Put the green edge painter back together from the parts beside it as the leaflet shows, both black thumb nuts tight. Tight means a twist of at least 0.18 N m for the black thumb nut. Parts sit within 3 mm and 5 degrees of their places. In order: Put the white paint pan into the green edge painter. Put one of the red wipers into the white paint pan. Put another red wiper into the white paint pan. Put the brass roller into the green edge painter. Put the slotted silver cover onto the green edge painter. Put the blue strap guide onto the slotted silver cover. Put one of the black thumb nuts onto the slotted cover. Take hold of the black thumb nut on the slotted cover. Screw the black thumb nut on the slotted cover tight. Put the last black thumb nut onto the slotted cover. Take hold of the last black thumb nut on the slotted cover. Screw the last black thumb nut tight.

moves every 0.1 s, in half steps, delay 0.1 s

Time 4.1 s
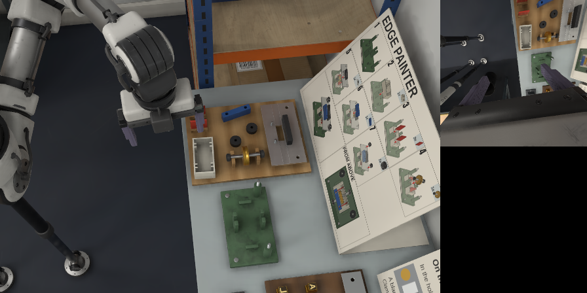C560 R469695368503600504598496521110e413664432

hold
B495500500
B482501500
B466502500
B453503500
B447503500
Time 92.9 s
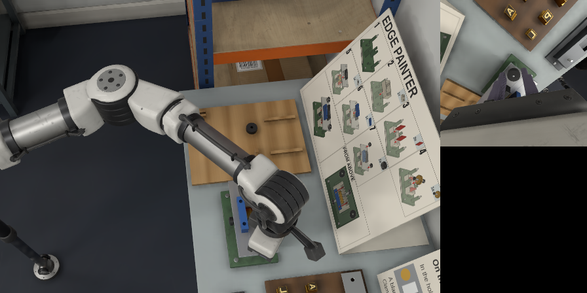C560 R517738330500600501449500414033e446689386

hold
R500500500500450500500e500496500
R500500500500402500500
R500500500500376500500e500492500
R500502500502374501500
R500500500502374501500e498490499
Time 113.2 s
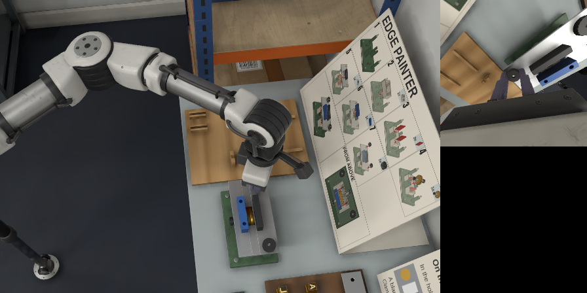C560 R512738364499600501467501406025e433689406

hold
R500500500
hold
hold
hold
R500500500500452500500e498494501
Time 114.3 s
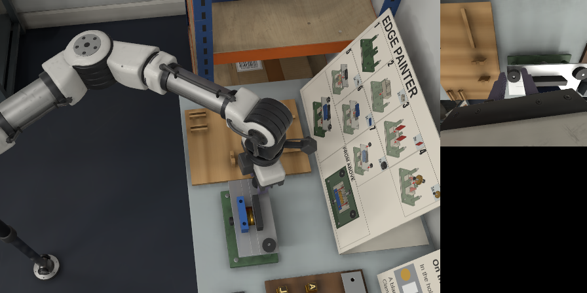C560 R513738364499600501541501409033e433688406

R500498500501374498500e498490501
R500500500502374501500
R498500499502374501500e501488498
R498500499500374500500
R500500500500376500500e498490501
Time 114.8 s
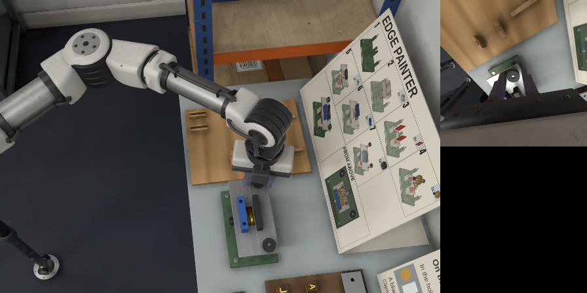C560 R513738364499600500600501496033e433687405

R500500500500376500500
R501500498502374501500e501492498
R500500500502374501500e498492499
R500500500500374500500e498486499
R500500500500374500500
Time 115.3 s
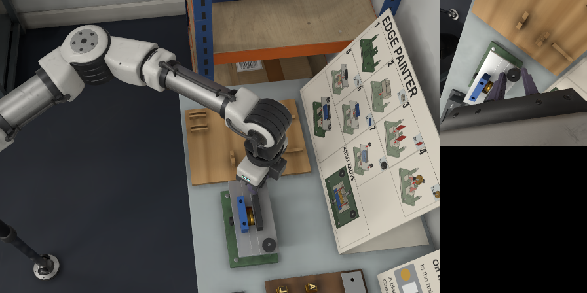C560 R513738364500600500548500588033e433684406

R500500500500376500500e498488499
R500500500500376500500
R500500500500374500500e499484498
R500500500502374501500
R500500500502374501500
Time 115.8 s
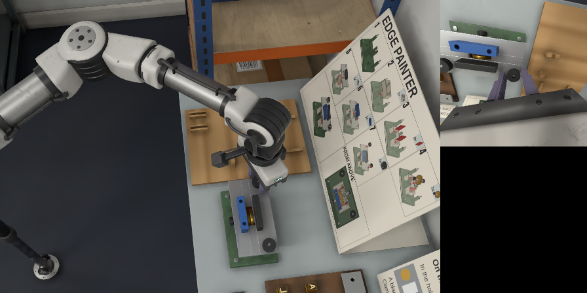C560 R513738364500600500443500582033e432681406

R498500499500374500500e499484498
R498500499500376500500
R500498500500376500500e497482497
R500502500500374500500
R500500500502382501487e497480495
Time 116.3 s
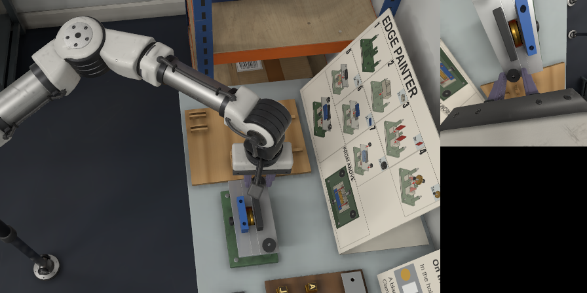C560 R513738364500600500401500486033e432678405

R500500500502424501500
R500498500500470500500
hold
hold
R500500500500500500500
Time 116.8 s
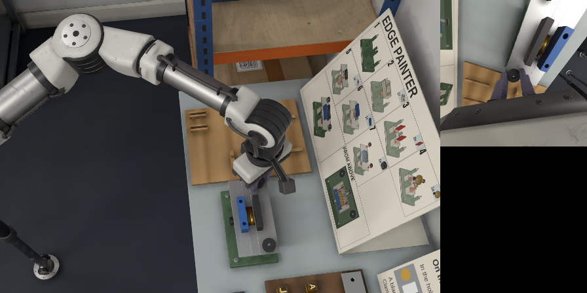C560 R513738364500600501424500435025e432675404

R500500500500508500494
R500500500500550500500
R500500500498594499500e498512506
R500500500498620499500
R500500500500624500500
R500500500500626500500e501518504
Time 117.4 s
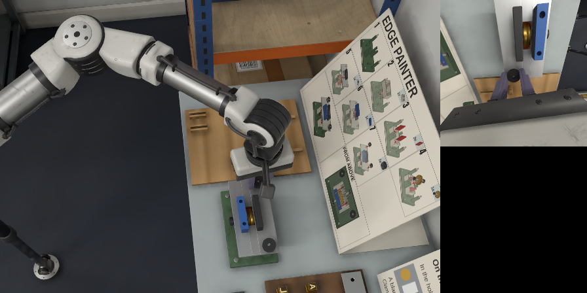C560 R513738364500600500401500484025e432677405

R500500500498626499500
R500500500498626499500e501510502
R500500500500624500500
R500500500500624500500e502510501
R500500500500626500500
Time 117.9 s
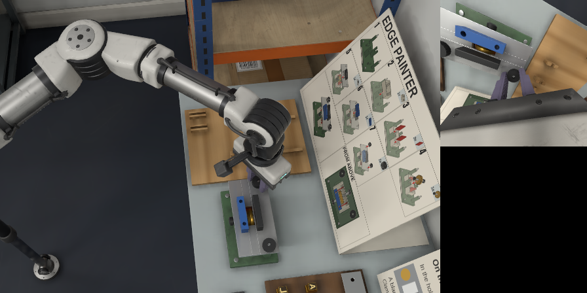C560 R513738364500600500442500581025e432681406

R500500500500626500500e502510501
R500500500498626501500
R501500498498626501500e502508499
R501500498498626499500
R501500498498626499500e500504500
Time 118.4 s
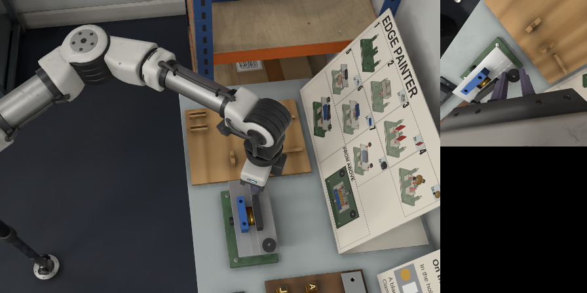C560 R513738364499600500547500588025e433685406

R500498500498626499500
R501498498498626499500e502504499
R501498498498624499500
R501498498498624499500e502508501
R501498498499626502500
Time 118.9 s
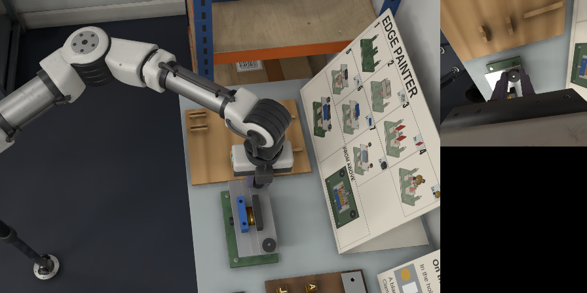C560 R513738364500600501600500498025e433686406

R500498500499626502500e503502497
R500498500498626501500
R500498500498626499500e499506502
R500498500498626499500
R500498500498626499500e500500500
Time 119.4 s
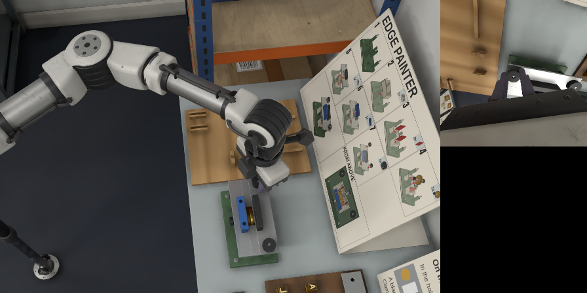C560 R513738364499600501543501410025e433689406

R500498500500618500510
R500498500500576500508
hold
hold
R500500500500500500500
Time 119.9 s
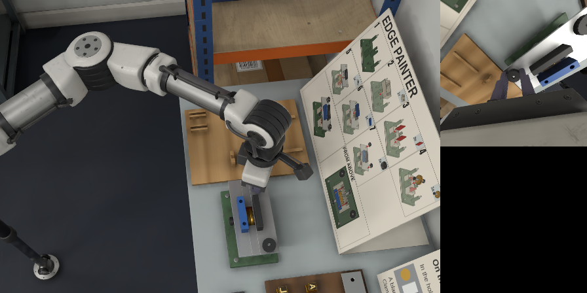C560 R513738364500600501467501406032e433689406

hold
hold
hold
R498500499500450500500e500492500
R498500499500402500500
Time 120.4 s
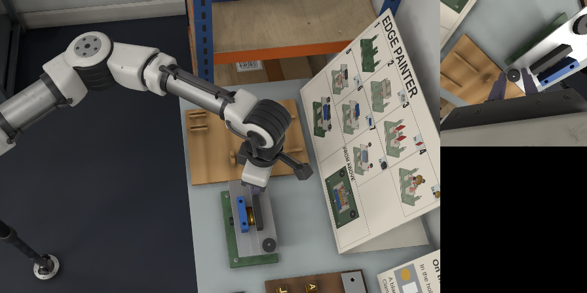C560 R513738364500600501469501405033e433689406

R500500500500376500500
R500500500500376500500e500496500
R500500500500374500500
R500500500500374500500e498492501
R500502500500374500500
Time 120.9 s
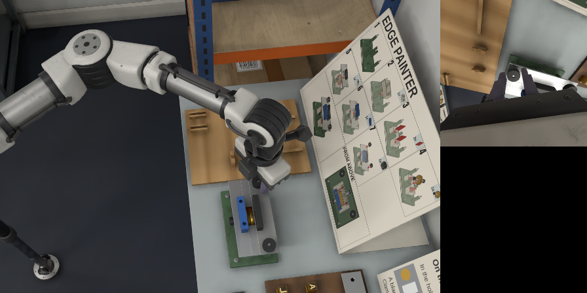C560 R513738364500600500569501428033e433688406

R500500500502376501500e501490498
R500498500502376501500
R500498500502374501500e498490499
R500500500500374500500e498486499
R500500500500374500500
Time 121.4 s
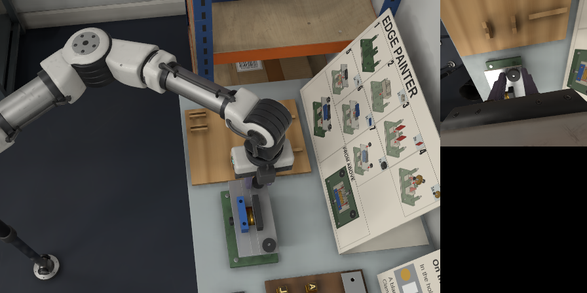C560 R513738364499600500596500529033e433687406

R500500500500374500500
R500500500500374500500e498492501
R500500500502376501500
R500500500502376501500e499484498
R501502498500374500500
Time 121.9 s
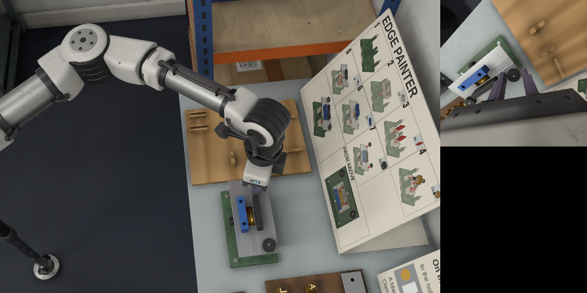C560 R513738364500600500517500599033e432684406

R500500500500374500500e498488499
R500500500500374500500
R500500500502376501500e499482496
R500500500500376500500
R500498500500374500500e499484498
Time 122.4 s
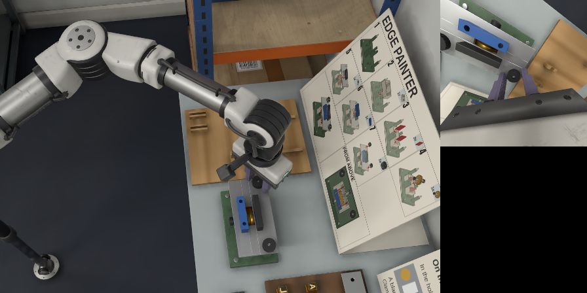C560 R513738364500600501420499559033e432681405

R500500500500374500500
R500500500502374501500e499484496
R500500500502374501500
R500500500500382500487e497478495
R500500500501424498500
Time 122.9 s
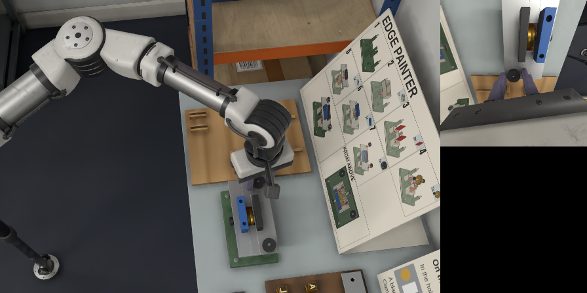C560 R513738364499600501411500454033e432678404

hold
R500500500500496500500
hold
hold
R500500500500508500500
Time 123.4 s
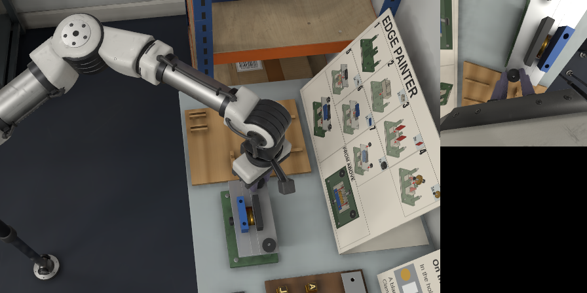C560 R513738364500600501424501435025e432675404

R500500500500550500494
R500500500500594500500
R500500500498620501500e501516504
R500500500498624501500
R500500500500626500500e501512502
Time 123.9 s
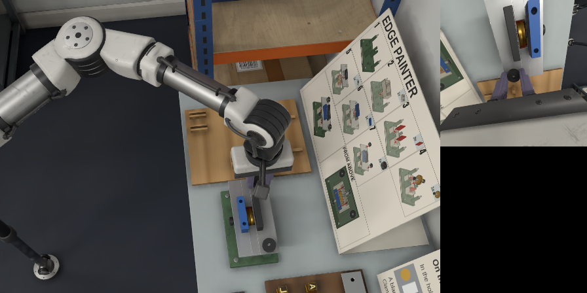C560 R513738364500600500400500495025e432678405

R500500500500626500500
R500500500500626500500e501514502
R500500500498624499500
R500500500498624501500e502510501
R500500500499626502500
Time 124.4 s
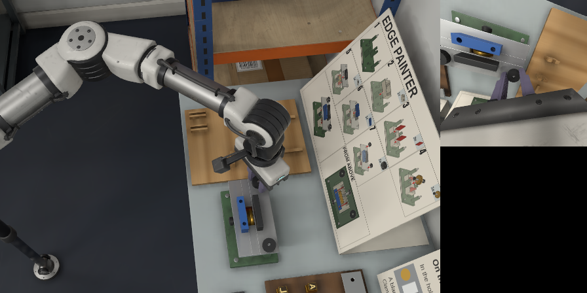C560 R513738364500600500451500587025e432682406

R500500500500626500500e502506499
R500500500498626499500
R500498500498626499500e502508501
R500498500498626499500
R501498498498626499500e502504499
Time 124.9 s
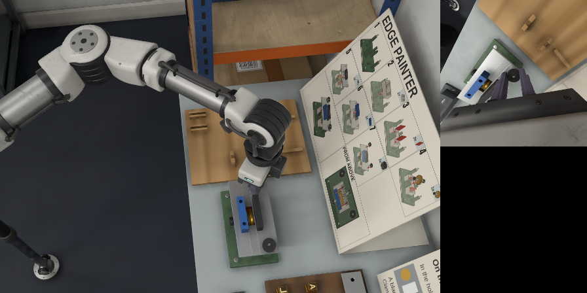C560 R513738364500600500556500583025e433685406

R501498498498626499500
R501498498498624499500
R500498500498624499500e502506501
R500498500498626499500
R500498500500626500500e502502499
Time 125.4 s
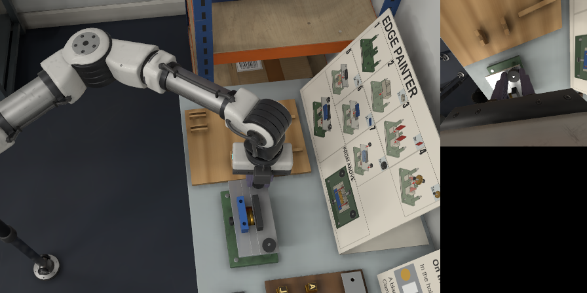C560 R513738364500600501599500487025e433687406

R500498500500626500500
R500498500499626502500e503502497
R500498500499626502500
R500498500498626499500e499504502
R500498500498626499500
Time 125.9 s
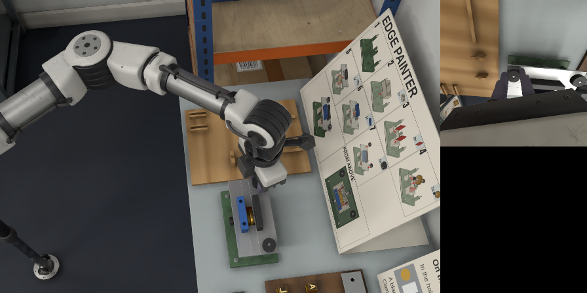C560 R513738364500600501532501405025e433689406

R500498500500616500510e500502500
R500498500500576500508
hold
hold
R500498500500500500500
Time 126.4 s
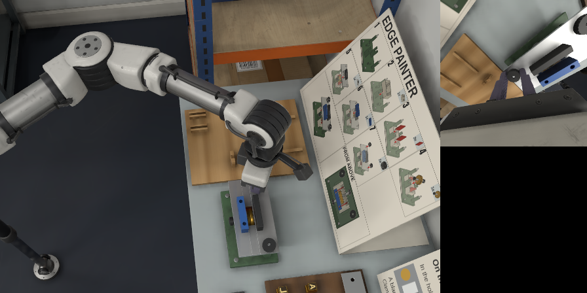C560 R513738364500600501467501406034e433690406

hold
hold
hold
R500500500500450500500
R500500500500402500500e500496500
R500500500500376500500
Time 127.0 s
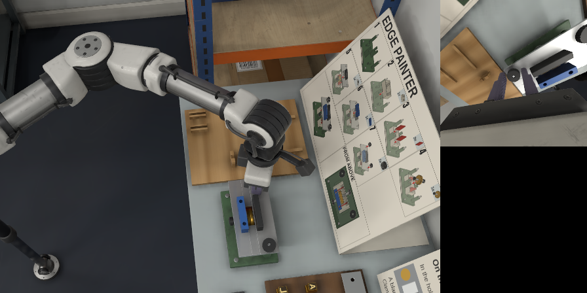C560 R513738364500600501488501401033e433690406

R500500500500376500500e498488499
R498502499500374500500
R500500500500374500500e498494501
R500498500500374500500
R500500500502376501500e501490498
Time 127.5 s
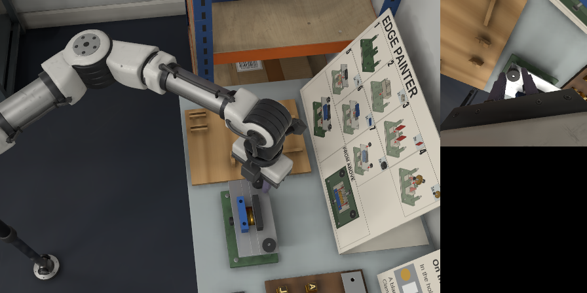C560 R513738364500600500583500444033e433688406

R500502500502376501500
R500500500500374500500e498492501
R500500500500374500500
R500500500500374500500e498486499
R501500498500374500500
